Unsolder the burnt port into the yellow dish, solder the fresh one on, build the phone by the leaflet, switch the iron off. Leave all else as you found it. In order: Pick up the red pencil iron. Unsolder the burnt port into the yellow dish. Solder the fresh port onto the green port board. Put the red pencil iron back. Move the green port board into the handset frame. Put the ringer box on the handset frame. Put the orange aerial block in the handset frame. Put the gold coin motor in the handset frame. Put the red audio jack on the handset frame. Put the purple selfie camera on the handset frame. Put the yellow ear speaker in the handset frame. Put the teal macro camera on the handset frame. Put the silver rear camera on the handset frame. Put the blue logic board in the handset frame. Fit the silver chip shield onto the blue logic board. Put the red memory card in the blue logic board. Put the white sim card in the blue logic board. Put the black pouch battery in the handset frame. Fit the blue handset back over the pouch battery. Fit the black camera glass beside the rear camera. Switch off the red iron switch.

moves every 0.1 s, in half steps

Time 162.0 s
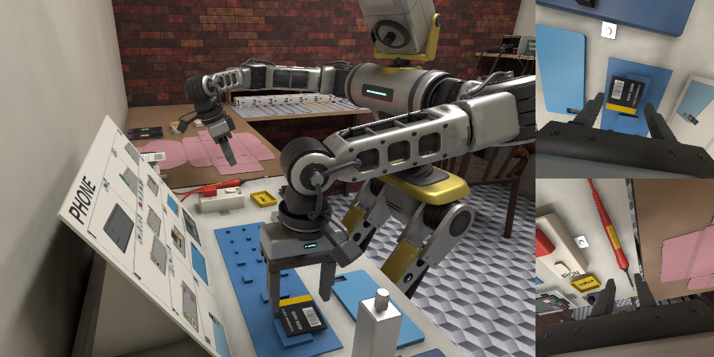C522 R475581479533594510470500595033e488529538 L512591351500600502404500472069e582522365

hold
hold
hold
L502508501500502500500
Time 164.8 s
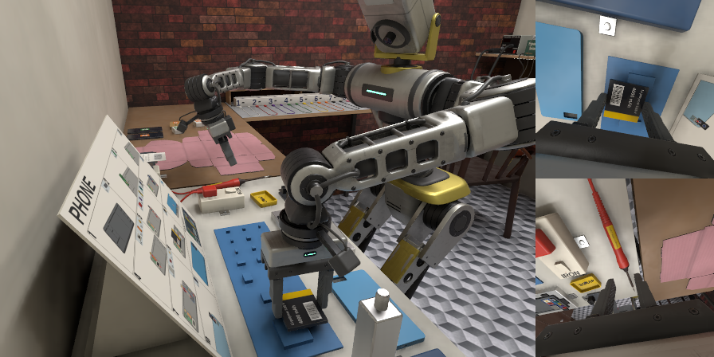C522 R475581479533594510470500595033e488529538 L513594353500600502404500473061e582523365

L508482549
L513490580498498499500
L519498601
L521498608500498497500
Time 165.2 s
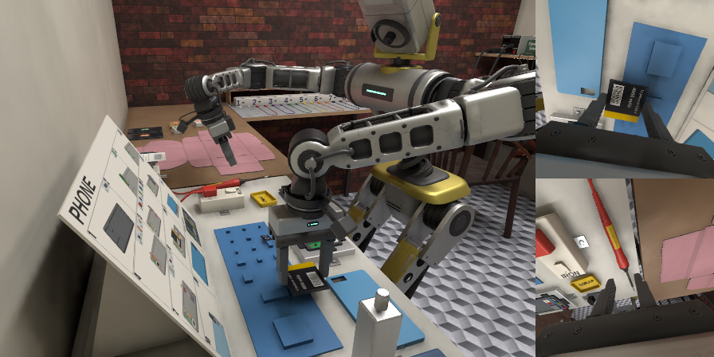C522 R475581479533594510470500595033e488529538 L516592370500600501404500472061e585519364

L520498612500498497500e499482504
L519498613e488480508
L520500612501496498500e480482512
L521500610501496498500
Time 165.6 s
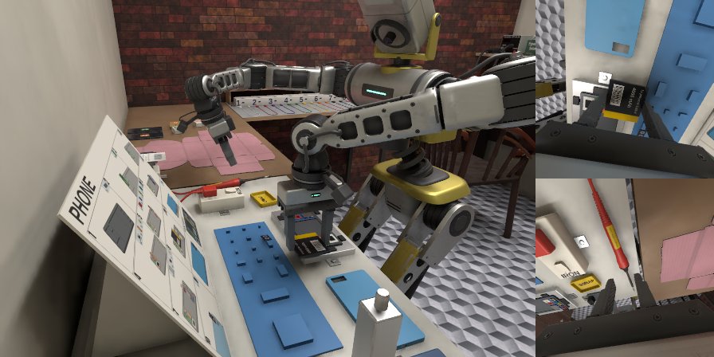C522 R475581479533594510469500595033e488529538 L520592394501600501405502470061e583516366

L520500606
L516498595498498499500
L514500570
L508500543
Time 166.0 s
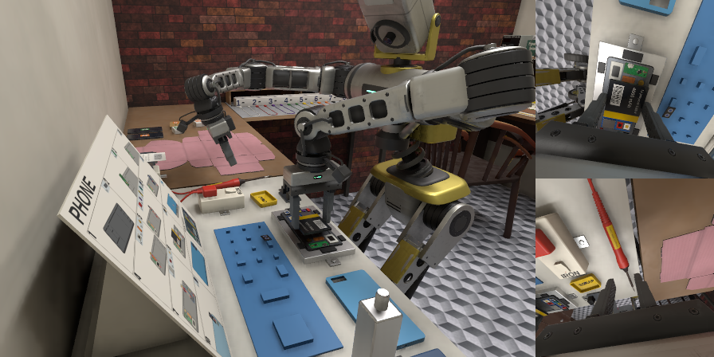C522 R475581479533594510469500595033e488529538 L524592412502600500405502469061e576513369

L504500520
hold
hold
hold
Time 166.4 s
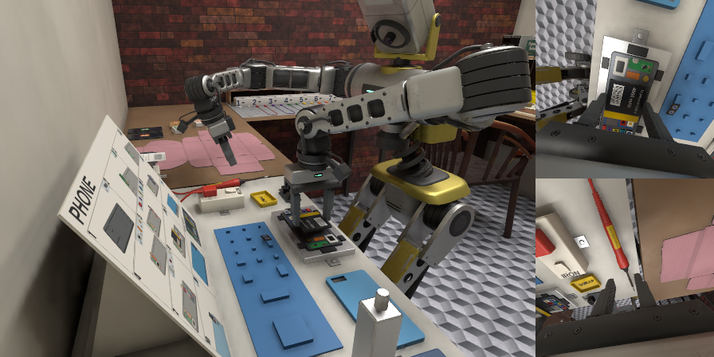C522 R475581479533594510469500595033e488529538 L524592414502600500405502469061e575513370

hold
hold
hold
hold
